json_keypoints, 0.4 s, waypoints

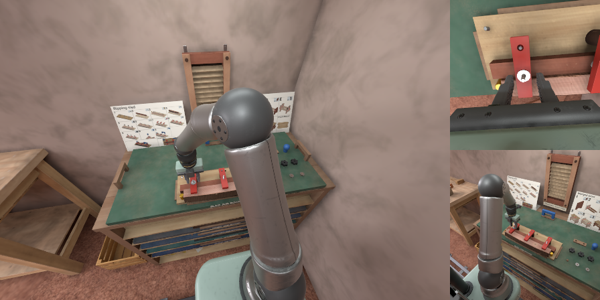R 455 205 123, 0 0 -100, 0 -100 0, 39. Base. Camera 14 135 718, 71 -14 -69, -19 -98 0
{"arm": {"points": [454.6, 204.8, 242.9, 454.8, 234.1, 122.9, 454.8, 175.3, 122.9]}, "base": [0.0, 0.0, 0.000]}

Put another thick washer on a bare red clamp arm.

{"arm": {"points": [453.9, 123.1, 269.3, 454.0, 152.2, 149.3, 453.5, 93.5, 149.4]}, "base": [0.0, 0.6, 0.000]}
